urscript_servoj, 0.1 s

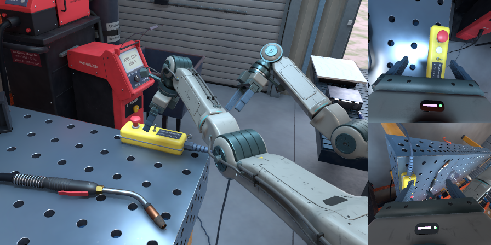R joints 67 -8 47 48 -110 -35, 761 7 200, -15 72 -67, -84 27 47, 85. L joints 75 -5 28 -16 -87 -131, 890 232 137, 29 24 -93, 72 -70 5, 110. Torso joints 707. Camera 42 602 682, 74 -43 -52, -47 -88 6
servoj([1.1681, -0.1437, 0.8190, 0.8334, -1.9135, -0.6194]) # right
rq_move(58) # right
servoj([1.3078, -0.0794, 0.4962, -0.2849, -1.5131, -2.2841]) # left
rq_move(0) # left
set_torso([0.707])

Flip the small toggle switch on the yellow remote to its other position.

rq_move(59) # right
servoj([1.2831, -0.0755, 0.4836, -0.2878, -1.4684, -2.2853]) # left
